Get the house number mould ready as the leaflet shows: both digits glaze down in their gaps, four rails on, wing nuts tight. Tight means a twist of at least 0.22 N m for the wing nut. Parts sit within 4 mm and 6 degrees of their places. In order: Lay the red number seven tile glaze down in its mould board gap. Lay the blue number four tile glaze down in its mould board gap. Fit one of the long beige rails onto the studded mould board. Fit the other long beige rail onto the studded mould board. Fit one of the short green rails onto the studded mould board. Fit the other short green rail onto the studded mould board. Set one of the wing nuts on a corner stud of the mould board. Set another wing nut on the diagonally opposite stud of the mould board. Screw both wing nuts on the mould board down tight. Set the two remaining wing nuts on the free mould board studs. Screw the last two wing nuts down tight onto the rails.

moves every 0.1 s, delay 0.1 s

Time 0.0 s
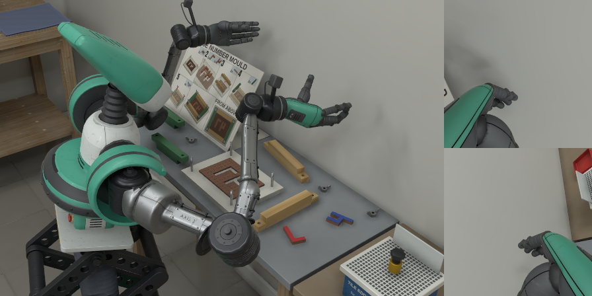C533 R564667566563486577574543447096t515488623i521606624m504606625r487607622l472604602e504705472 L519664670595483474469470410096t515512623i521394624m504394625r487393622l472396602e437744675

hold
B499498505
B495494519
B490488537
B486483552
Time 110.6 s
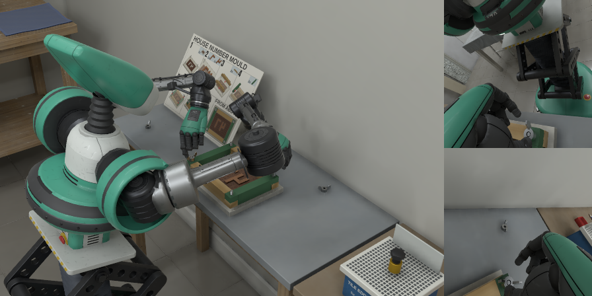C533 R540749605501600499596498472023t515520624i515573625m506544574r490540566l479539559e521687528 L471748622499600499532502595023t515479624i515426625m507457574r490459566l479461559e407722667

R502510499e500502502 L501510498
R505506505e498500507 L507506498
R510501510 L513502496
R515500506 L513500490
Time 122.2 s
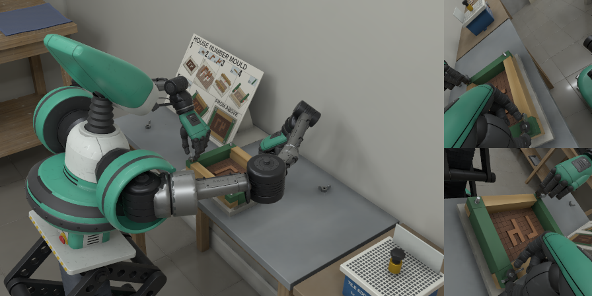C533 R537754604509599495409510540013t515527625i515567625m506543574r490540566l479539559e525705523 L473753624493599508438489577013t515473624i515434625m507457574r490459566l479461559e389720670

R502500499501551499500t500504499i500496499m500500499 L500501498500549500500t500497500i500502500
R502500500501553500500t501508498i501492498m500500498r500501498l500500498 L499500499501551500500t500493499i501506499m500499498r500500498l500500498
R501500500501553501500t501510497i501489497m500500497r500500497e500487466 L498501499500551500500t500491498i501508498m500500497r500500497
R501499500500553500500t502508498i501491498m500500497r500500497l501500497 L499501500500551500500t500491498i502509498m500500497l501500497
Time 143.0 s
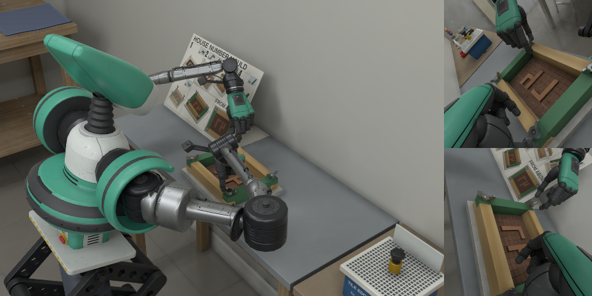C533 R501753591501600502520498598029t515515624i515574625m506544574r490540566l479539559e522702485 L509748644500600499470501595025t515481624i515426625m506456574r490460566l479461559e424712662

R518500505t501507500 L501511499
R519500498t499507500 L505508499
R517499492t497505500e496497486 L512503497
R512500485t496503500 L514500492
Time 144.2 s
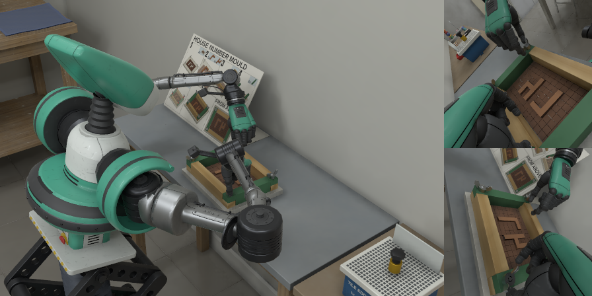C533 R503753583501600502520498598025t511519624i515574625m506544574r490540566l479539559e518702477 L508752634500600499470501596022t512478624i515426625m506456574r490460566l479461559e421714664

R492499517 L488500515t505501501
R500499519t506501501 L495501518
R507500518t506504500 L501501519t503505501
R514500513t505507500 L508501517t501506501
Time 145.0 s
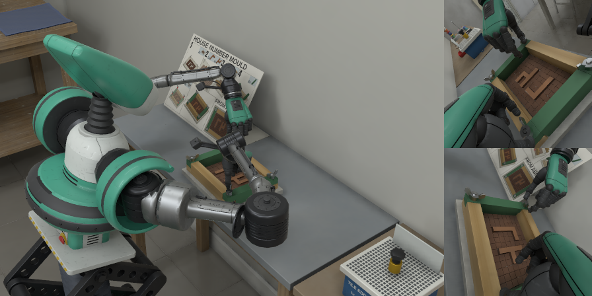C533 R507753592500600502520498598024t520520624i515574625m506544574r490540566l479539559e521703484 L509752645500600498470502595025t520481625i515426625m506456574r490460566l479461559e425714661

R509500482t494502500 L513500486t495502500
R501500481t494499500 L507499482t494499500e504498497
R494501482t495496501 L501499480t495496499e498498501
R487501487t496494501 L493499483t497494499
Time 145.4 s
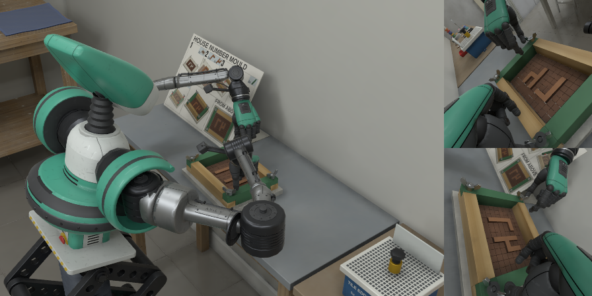C533 R510753585501600502520498598017t515527623i515574625m506544574r490540566l479539559e518703476 L514752639500600498470502595032t514488625i515426625m506456574r490460566l479461559e428713659

R483501493t498492501 L487500486t499492499
R487500498t500492501 L483499492t502492500
Rt502492501 L481499499t504492500
R498499500t504495501 L482500506t506495500
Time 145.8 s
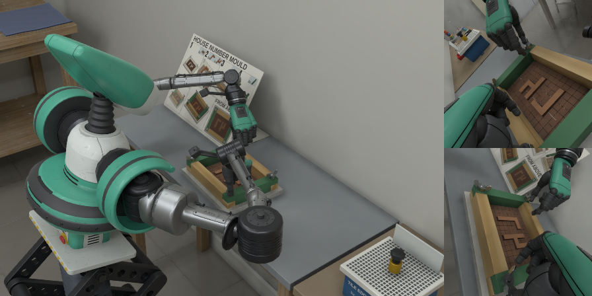C533 R505753583501600502520498598023t511521624i515574625m506544574r490540566l479539559e518703475 L509752634501600498471502596025t510481624i515426625m506456574r490460566l479461559e422714663

R498499500 L485500512t506498500
Rt505498500 L491500516t506501500
L498501519t505503501
Rt505499500 L505501517t503505501
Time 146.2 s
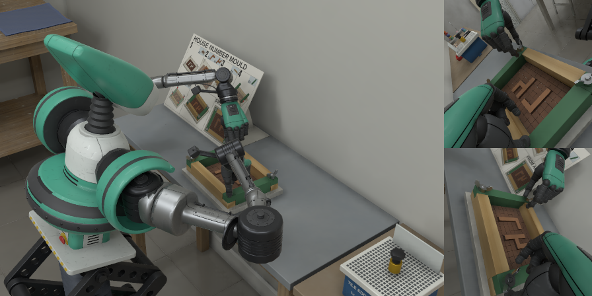C533 R505753583501600502520498598027t513517625i515574625m506544574r490540566l479539559e518703475 L504752639500600498471502596018t516474623i515426625m506456574r490460566l479461559e418715665

L511500512t501507501
Rt504501500 L511500507t499507501
Lt497507501
Lt496506501
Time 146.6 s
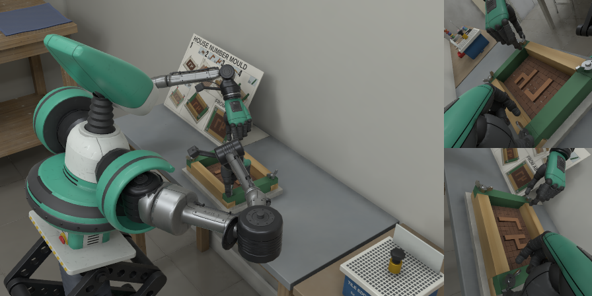C533 R505753583501600502520498598027t515517624i515574625m506544574r490540566l479539559e518703475 L507752644500600498470502595023t520479624i515426625m506456574r490460566l479461559e422714663

Rt503502500 Lt495505500
Lt494504500
Rt503503500
Lt495501500
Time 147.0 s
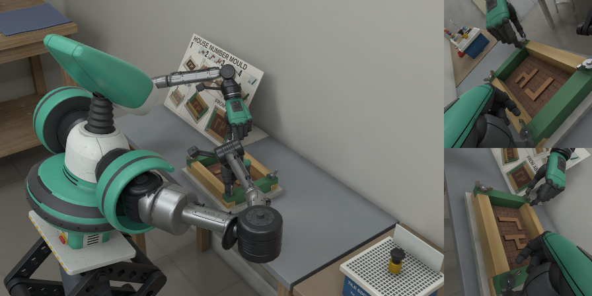C533 R505753583501600502520498598026t515518624i515574625m506544574r490540566l479539559e518703475 L507752644500600498470502595027t517483625i515426625m506456574r490460566l479461559e422714663

hold
Rt502503500 Lt496499499
hold
hold
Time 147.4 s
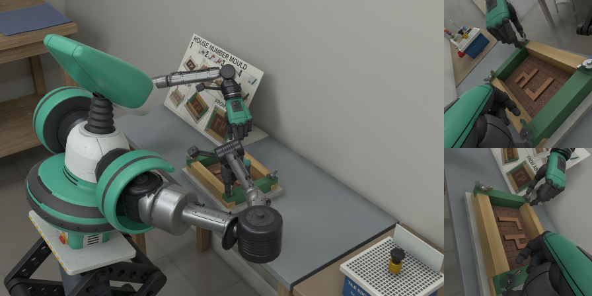C533 R505753583501600502520498598026t516518625i515574625m506544574r490540566l479539559e518703475 L507752644500600498470502595027t515483625i515426625m506456574r490460566l479461559e422714663

Lt497499500
Rt502503499 Lt497498500
R495499502 L505499501
R488500506t502504499 L513499501
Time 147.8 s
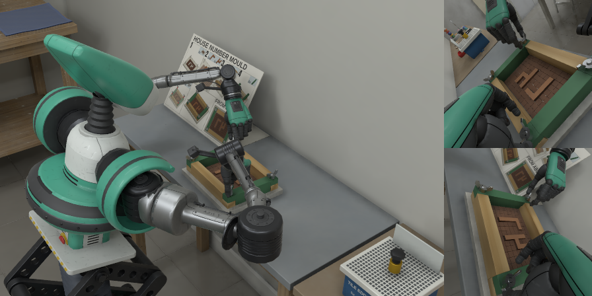C533 R504753583501600502520498598026t516518624i515574625m506544574r490540566l479539559e518703475 L507752644500600498470502595026t514482624i515426625m506456574r490460566l479461559e422714662

R487500511t502504500e507495516 L516500497t497498500e516494492
R491500516t502503500 L515500490t498498500
R499499518 L509500485t498497500
R506500518 L503500482
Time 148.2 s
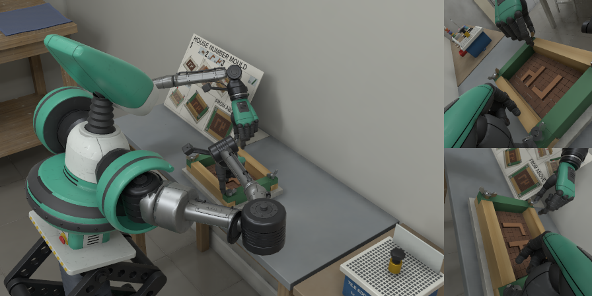C533 R500753588501600502519498598026t516518624i515574625m506544574r490540566l479539559e521702483 L514752641500600498470502595027t513483625i515426625m506456574r490460566l479461559e428713659

R513500513 L496500483t500495499
R517500508 L491500484
R518499500t498504500 L486499489t503494499
R517499493 L482499495
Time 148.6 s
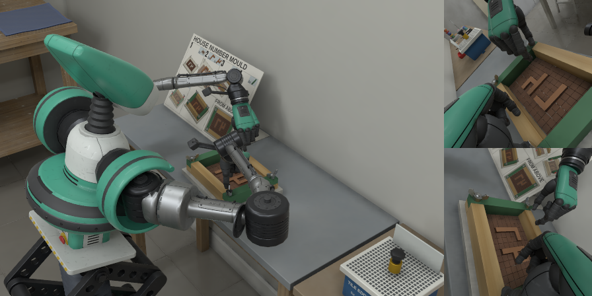C533 R506753593500600502520498598024t519520624i515574625m506544574r490540566l479539559e522702485 L511752635500600498470502596025t511481624i515426625m506456574r490460566l479461559e424714661

R514500487t496502500 L482500503t504497500
R508501482t495500500 L483500509t505499500
R500501481t495498500 L488501514t505502501
R493500482t496495500 L494501518t505504501
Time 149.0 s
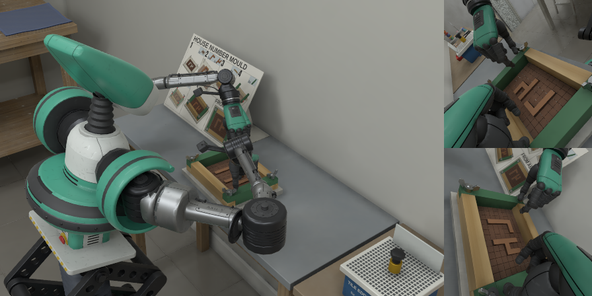C533 R511753587501600502520498598019t516525624i515574625m506544574r490540566l479539559e519703477 L504752637501600498470502596019t514475623i515426625m506456574r490460566l479461559e418715665

R487500487t497494500 L502500518t503505501
R483500492t499493501 L508500517t502506501e509495496
R481500500t500494501 L514500512t499507501e514495493
R482500506t502494501 L517500506t498507501e518496491
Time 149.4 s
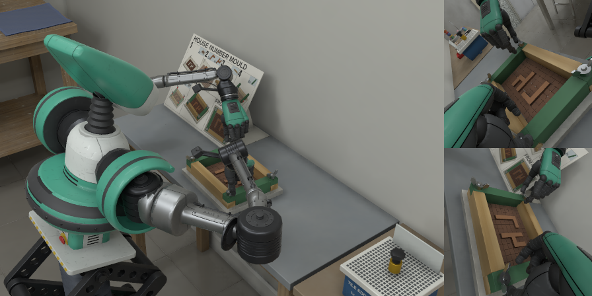C533 R505753582501600502520498598023t511521624i515574625m506544574r490540566l479539559e517703475 L506752644500600498470502595021t519477624i515426625m506456574r490460566l479461559e421714663

R486501512t504496500 L518501499t496506500
R492500518t505498500 L517500493t495504500
R499500519t506501500 L512499487t494501500
R506500518t506504500e506496518 L507499483
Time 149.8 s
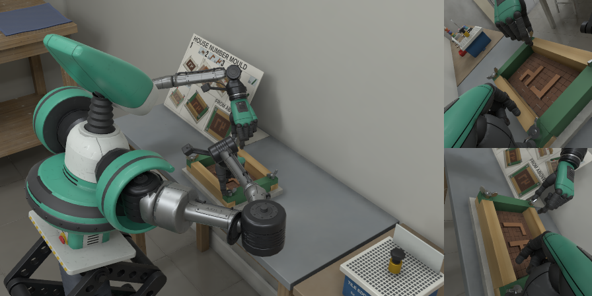C533 R500754588501600502519498598031t512513624i515574625m506544574r490540566l479539559e521703483 L513753642500600498470502595030t518486625i515426625m506456574r490460566l479461559e428713659

R513499513t504506500 L500499481t495496500
R517499508t502508500 L493500482t497493499
R518500500t500509499 L487500486t499491499
R518499494t497508499 L484500492t502491499
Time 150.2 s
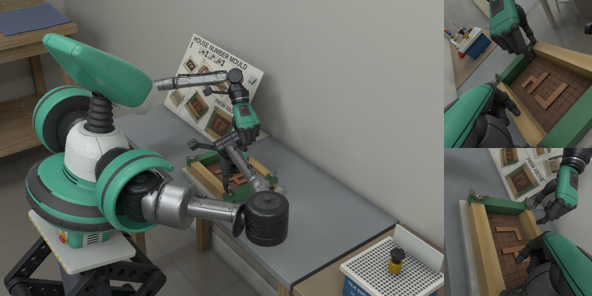C533 R506754593500600502520498598028t520516625i515574625m506544574r490540566l479539559e522702485 L512752635500600498470502596030t510487624i515426625m506456574r490460566l479461559e425714661

R515499487t495505499 L482500499t505492500
R509500482t494502500 L482500506t506495500
R500501480t494499500 L486500512t506498500
R493501482t495496501 L491500516t506501500
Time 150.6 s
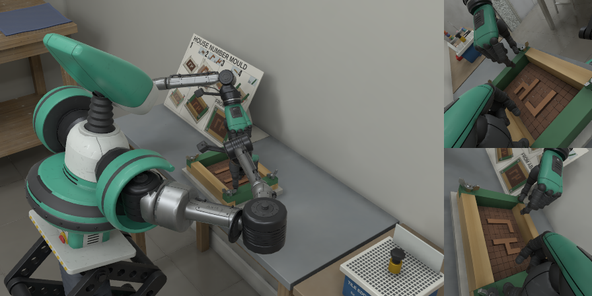C533 R511753587501600502520498598018t517525623i515574625m506544574r490540566l479539559e519703477 L505752636501600498471502596019t512475623i515426625m506456574r490460566l479461559e418715664

R487500487t497494501 L498501518t505504501
R483500492t499493501 L505501518t503506501e505495499
R490501498t501492501 L504501509t501509502
R502500503t503491501 L500500498t499511502
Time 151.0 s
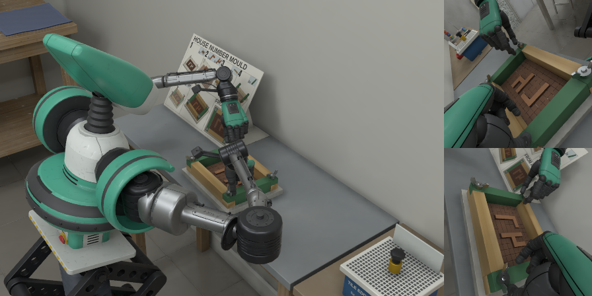C533 R506754582501600502520498598019t510524624i515574625m506544574r490540566l479539559e517704474 L505752642500600498470502596016t519472623i515426625m506456574r490460566l479461559e419714664

R505492504t505492501 L499492494t497511501
R503481502e500490501 L500481496t497508500
R499482499498498501500t502501500e501491503 L502481501502498500500t497502500
R495491496494496501500e503494506 L504491507506496502500t498498500
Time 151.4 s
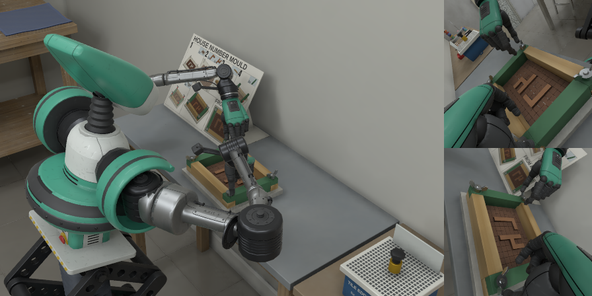C533 R507749584501600502519498598028t515516625i515574625m506544574r490540566l479539559e518701475 L505748641500600499470502595028t517484624i515426625m506456574r490460566l479461559e419711664

R493500495492495501500t500503500e504497509 L505500511507495503500
R493499496492494501500 L506498511507494502500t499497500
R494501497494484501500 L503501508505483502500
R497499499498471500500 L502499504503469501500t500499500
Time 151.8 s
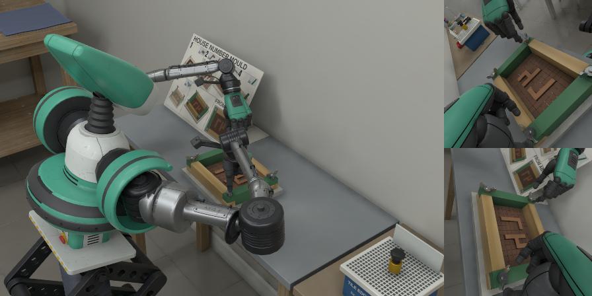C533 R504748581499600490509510599025t515519625i515574625m506544574r490540566l479539559e519700479 L507747645496600508461491592025t515481625i515426625m506456574r490460566l479461559e420709664

R498499500500464500500 L501499502501460500500
R499500500500462500500 L500499501500458499500e475493510
R499500500500472500500 L500499501499458499500
L500499501499459500500
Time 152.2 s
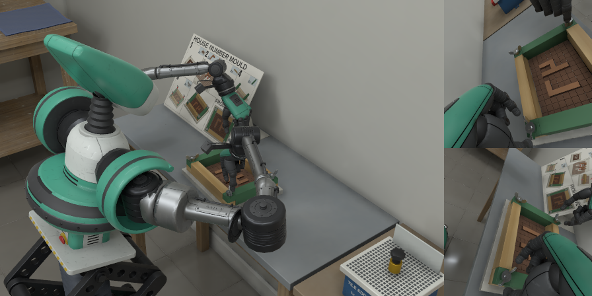C533 R504748581504599490460511591025t515519625i515574625m506544574r490540566l479539559e521702482 L507747646491599506417489554025t515481625i515426625m506456574r490460566l479461559e409707669

L500499500500471500500
R501499499500500500500 L500499499500487499500
hold
R500500500
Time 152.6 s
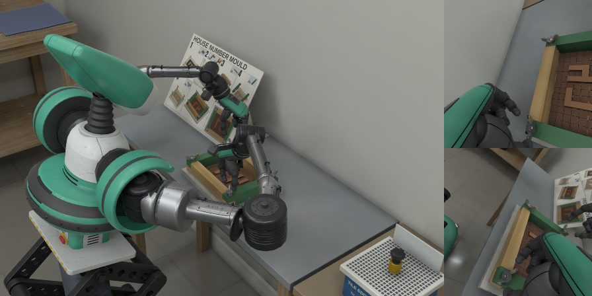C533 R504748581505599490455511589025t515519625i515574625m506544574r490540566l479539559e521702482 L507747646490600502403490523025t515481625i515426625m506456574r490460566l479461559e407706669

Rt500502500 Lt500499500
R499500500500496500500t500506500i500495501 L500500499500498501500t500495500i500504500
R499500500500491500500i500490501 L500501498500494500500
R499503500500492500500t500505499i500494500 L500504499500495500500t500495500i500504500
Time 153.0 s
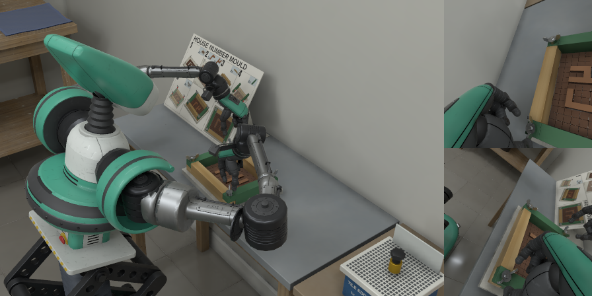C533 R504748581505599491449511586019t515523625i515571626m506544574r490540566l479539559e521702483 L507747646490599502402490519020t515477625i515428625m506456574r490460566l479461559e407706669

R500506500t500505500i500494500 L499507500t500495500i500504500
R500507500t500504499i500496499 L499508500500499500500t500495500i500504500
R500507500t500499500i500499500 L500508500i500505500
R499508500t500499500i500499500e500499499 L500508500t500497499i500502499
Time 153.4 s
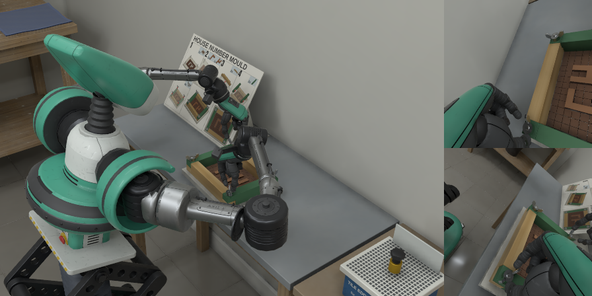C533 R504751581506599491447511584011t515527624i515564625m506544574r490540566l479539559e521703483 L507750646490599502402490516012t515472625i515433625m506456574r490460566l479461559e406707669

R500509500500501500500t500504499i500496499m500500499r500500499 L499508500500501500500t500499500i499500500e500499500
R501506500500516500500t500503500i499500500m499500500r500499500 L499506499500516500500t500498500i500501500
R501503500500537500500t500503499i500497499m499500500r500500499 L500503499500536500500t500495499i501506499m500500499r500500499l500500499
R501501499500549500500t500500501i500502501m500500501r500500501 L499502499500548501500t501490497i502511497m500500497r500500497l500500497
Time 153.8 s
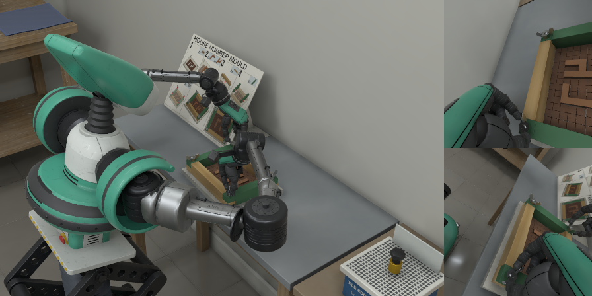C533 R504754581503599489471511595010t514529624i515563625m506544574r490540566l479539559e520702481 L507753646490599504409490541010t516470625i515434625m507456574r490460566l479461559e408708669

R501501500500552500500 L499501498500551501500t499501500i500502500m500500501r500500501l500500501
R501501500500553500500t502500501i499500500 L499501498500553500500m500500501r500500501
R501501499500555499500t502506499i500495499m500500499r500500499l500500499e506493516 L499501499500554500500t498501500l500500502e536500484
R502501499499556499500i500495498m500500497r500500497l500500497 L498501499500555500500t498494498i501506498m500500498r500499498l500500498
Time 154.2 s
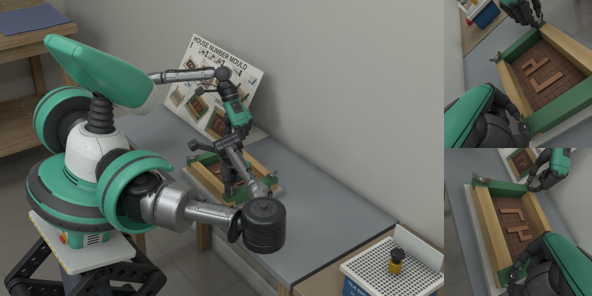C533 R504754581495599491546511588010t512528624i516564626m506544574r490540566l479539559e521701482 L507753646496599509464490593009t518470624i515435625m507457574r490460566l479461560e421711664

R502500499499556500500t503505499i500496499 L497501499501555500500i501507498m500500497r500500497l501500497
R502500498499556500500t504504499i499498499m500500497r500500497e510493546 L497501499501555501500t497496499i501505499m500500497r500500497
R501500497499556499500t505503500i499499500m500500497r500501498 L497500499501556501500t496495499i501506499m500500497r500500497l501499497
R501500497499544499500m500500499 L496500499501544501500t495493498i501508498m500500497r500500497
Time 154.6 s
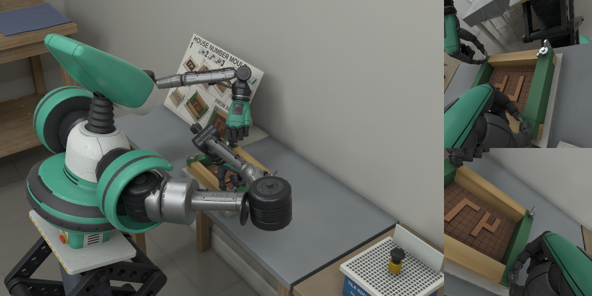C533 R504754581489599498596511527010t507528624i517563625m506544571r490540563l479539556e525698500 L507753645506600508542490590008t523469624i515435625m507456571r490460563l479461556e437708652

R500500497499523499500t508503500i498500500r500501500 L496500500502522501500m500500497r500500497l500500498
Ri498501500m500500501r500500501l500500501 L496500501502507501500t491494499i501505499m500500497r500500497l500500498
Rm500500501 Lt490495499i501504499m500500497l500500498
Rt511503501m500500502r500499501 Lt490496499r500499498l500499498
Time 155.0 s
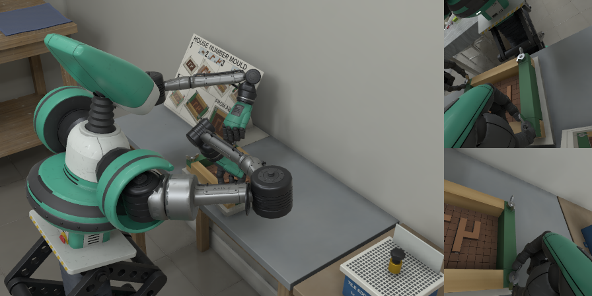C533 R504754582490600500599510508010t504527623i518562625m506544571r490541563l478539557e525699505 L507753645507600507558490581008t526469624i515436625m507456567r490460559l479460553e441708649

R499500497499492501500i497502500r500500501l501500501 L496501502502492501500t490497499i501503499l500499500
R499500497499476501500e498498477 L497501502502475501500t489497500i500502500m500500501r500499501e485502515
R499493498499470500500r500500501 L497494502501469501500l500500502
R499482498500476500500 L498482501500476500500t494495499i501504499
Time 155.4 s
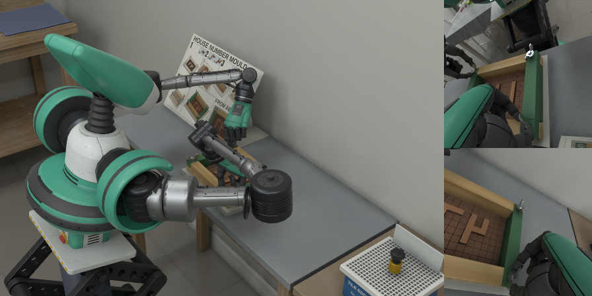C533 R504753581490599496593511535011t510528624i516564625m506544572r490541564l479539558e525698498 L507752645503600509533490594009t519470624i515435625m507456566r490459559l478459554e436709654

R500479499500486500500 L500479500500486500500t497496499
R499487499 L500487500t498500499i500503499m499500501
Rt501499500i500501500m500500502r500500502l500500502 Lt499505501i499496501m499500504r500501503l500501503
hold
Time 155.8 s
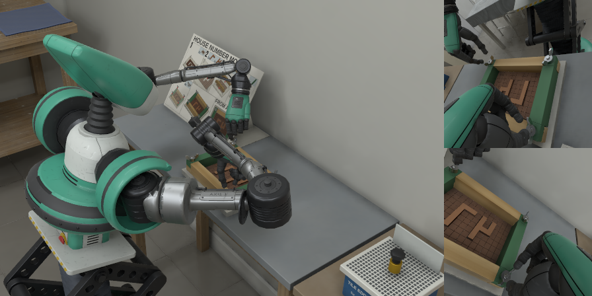C533 R504748581491599495588510546009t515530624i515564625m506544573r490540565l479539558e524696494 L506747645502600510521490597005t515467623i515438625m506457568r490459560l478460555e434707655

Lm500500503
Lm500500502r500500502l500500502
Lm500500502r500500502
L499499500m500500502
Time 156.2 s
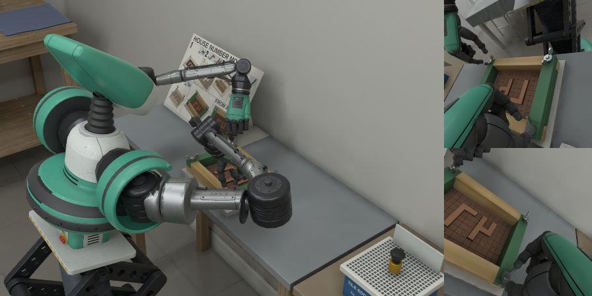C533 R504748581491599495588510546011t515529624i515565625m506544574r490540566l479539560e524696494 L507747645502600510521490597010t515471624i515435625m506457571r490460564l478460558e434707655

R500500500 Lm500500502r500500502l501500501
Lm500500502
hold
hold
R503489496t500494500i500506500 L498491500499494498500t500506500i500495500
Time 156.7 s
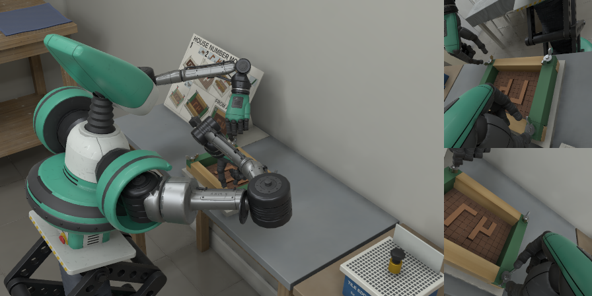C533 R504748581491599495588511546011t515529624i515565625m506544574r490540566l479539560e524696494 L506747645502600510521490597010t515471624i515435625m506457573r490460566l479460559e434707656

R507478491t500489500i500511500 L495483501498488496500t500511500i500489500
R513472480t500484500i500516500 L489479503498485496500t500516500i500484500
R520471471t500486500i500514500 L484479504497484496500t500514500i500486500e468496519
R525473464 L480478505497484496500
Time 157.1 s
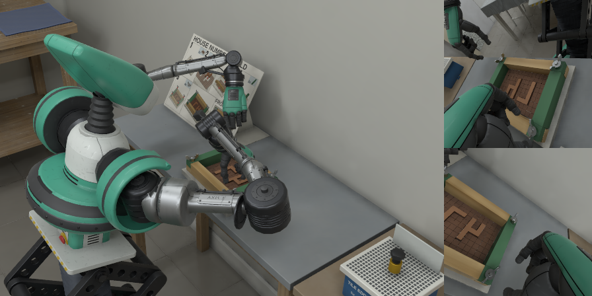C533 R510737573491599495588510546033t515514625i515580625m506544574r490540566l479539560e520695483 L502739647506600508500492600032t515486625i515420625m506457574r490460566l479460559e423706663

R527476462 L476478506497484496500
R526479464 L472478507497483496500
R524481468500500500500 L470478508497483495500
R521484472 L468478509496484495500
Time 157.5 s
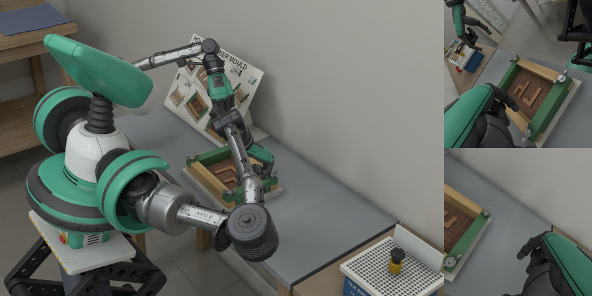C533 R521728557491599495588510546039t515510625i515584625m506544574r490540566l479539560e511698465 L491729649511599506475497597038t515490625i515416625m506457574r490460566l479460559e405705670

R517486476 L467478509496484496500
R513488482 L468478509497484496500
R510490487 L469479508497485496500
R505495493 L473481507497486497500
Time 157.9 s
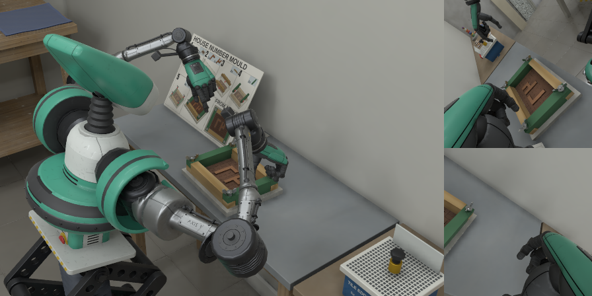C533 R527723549491599495588511547039t515510625i515584625m506544574r490540566l479539560e506699458 L477720653516599505453504588038t515490625i515416625m506457574r490460566l479460559e384704672

L477483506497488498500
L482486505498490498500
R500500500 L486489504499492498500
L493494502
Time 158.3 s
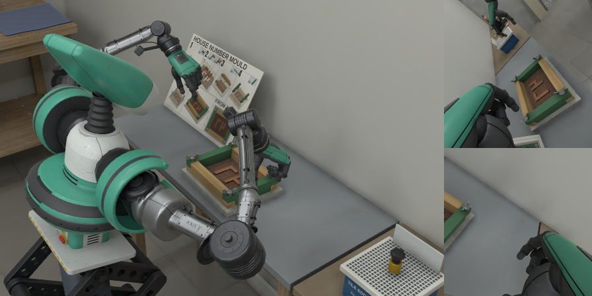C533 R527722548491599495588511546039t515510625i515584625m506544574r490540566l479539560e505699458 L469714655519598505440508579038t515490625i515416625m506457574r490460566l479460559e373703670

L498498500
L500500500
hold
hold
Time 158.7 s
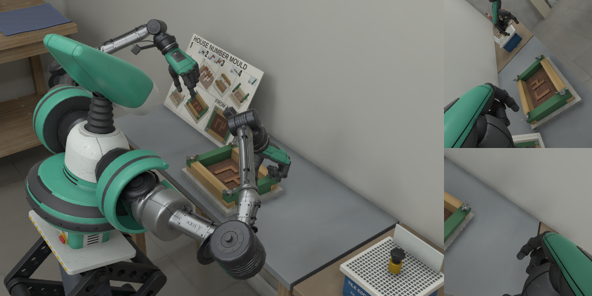C533 R527722548491599495588511546039t515510625i515584625m506544574r490540566l479539560e505699458 L469714655519598505439508579038t515490625i515416625m506457574r490460566l479460559e372703670

hold
hold
hold
hold
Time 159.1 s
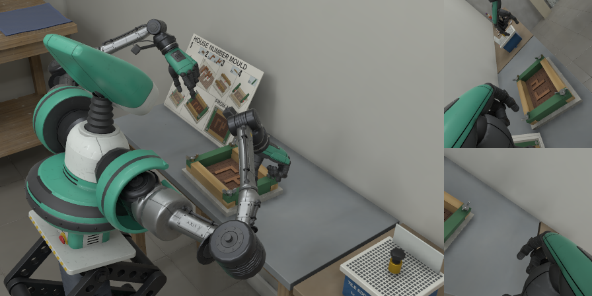C533 R527722548491599495588511546039t515510625i515584625m506544574r490540566l479539560e505699458 L468714655519598505439508579038t515490625i515416625m506457574r490460566l479460559e372703670

hold
hold
